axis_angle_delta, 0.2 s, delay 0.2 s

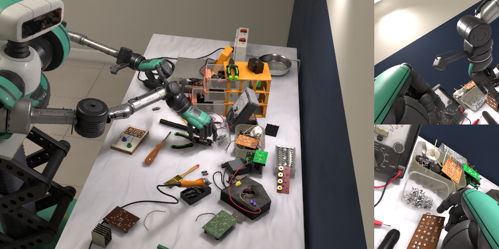R 668 148 36, 12 5 -99, 97 -20 11, 51, tips 15 2 125, 15 92 125, 6 43 75, -10 40 66, -21 39 59. L 509 300 139, 70 -33 -63, -57 27 -77, 0, tips 21 -45 80, 17 -48 124, 6 -43 74, -10 -40 66, -22 -38 60. Base. Camera 787 -1329 1181, -10 80 -59, 99 15 4

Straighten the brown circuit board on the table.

right position: 0.1 0.0 0.5; gripper: 5.1; thumb: 0.0 0.0 0.0; index: 0.0 0.0 0.0; middle: 0.0 0.0 0.0; ring: 0.0 0.1 0.0; little: 0.0 0.0 0.0
left thumb: 0.0 0.0 0.0; index: 0.0 0.0 0.0; middle: 0.0 0.1 0.0; ring: 0.0 0.0 0.0; little: 0.0 0.0 0.0
